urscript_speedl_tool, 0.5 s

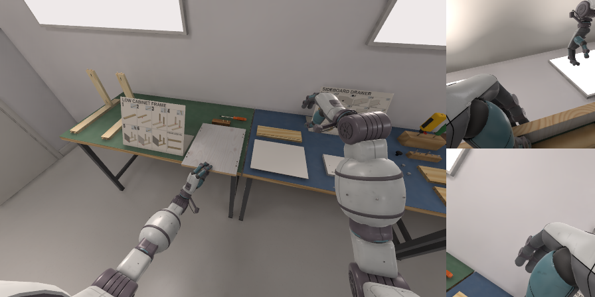R 354 379 561, -3 81 59, 7 -59 81, 60, tips 22 18 153, 34 98 155, 9 98 154. L -85 726 545, 62 1 79, 0 100 -1, 12, tips 22 -41 153, 34 -73 155, 10 -73 154. Base. Head 2 46. Camera 1537, 0 72 70, 100 0 0

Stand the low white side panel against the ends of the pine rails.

speedl(in_tool([0.000, 0.000, 0.000, 0.00, 0.00, 0.00]), a=5) # right
rq_move(126) # right
set_thumb([0.000, 0.000, 0.000]) # right
set_index([0.000, 0.000, 0.000]) # right
set_middle([0.000, 0.000, 0.000]) # right
speedl(in_tool([-0.002, -0.082, 0.002, -0.18, 0.00, -0.08]), a=5) # left
rq_move(255) # left
set_thumb([0.000, 0.000, 0.000]) # left
set_index([0.000, 0.000, 0.000]) # left
set_middle([0.000, 0.000, 0.000]) # left
set_base([0.000, 0.000, 0.000])
set_head([0.00, 0.00])
